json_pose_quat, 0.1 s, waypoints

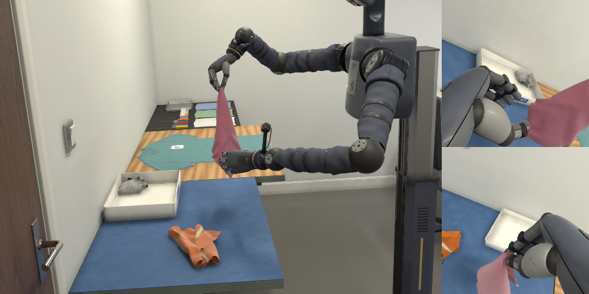R 578 -105 443, -2 38 -93, 100 3 0, 0, tips 15 42 124, 22 52 126, 5 45 124, -12 47 121, -28 49 109. L 541 78 236, 12 -96 -25, -99 -12 0, 35, tips 15 -22 124, 21 -72 125, 4 -71 125, -12 -71 121, -27 -74 109. Base. Camera 556 1844 748, 2 -97 -26, -100 0 -6
{"right": {"position": [0.578, -0.105, 0.443], "rotation": [0.139, -0.683, -0.705, -0.131], "gripper": 0.000, "thumb": [0.015, 0.042, 0.124], "index": [0.022, 0.052, 0.126], "middle": [0.005, 0.045, 0.124], "ring": [-0.012, 0.047, 0.121], "little": [-0.028, 0.049, 0.109]}, "left": {"position": [0.541, 0.078, 0.236], "rotation": [0.407, 0.591, -0.524, 0.460], "gripper": 0.035, "thumb": [0.015, -0.022, 0.124], "index": [0.021, -0.072, 0.125], "middle": [0.004, -0.071, 0.125], "ring": [-0.012, -0.071, 0.121], "little": [-0.027, -0.074, 0.109]}, "base": [0.000, 0.000, 0.000]}

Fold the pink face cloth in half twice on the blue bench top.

{"right": {"position": [0.578, -0.106, 0.442], "rotation": [0.142, -0.683, -0.704, -0.133], "thumb": [0.016, 0.061, 0.117], "index": [0.020, 0.037, 0.120], "middle": [0.005, 0.043, 0.123]}, "left": {"position": [0.542, 0.078, 0.238], "index": [0.020, -0.071, 0.125]}, "base": [0.000, 0.000, 0.001]}
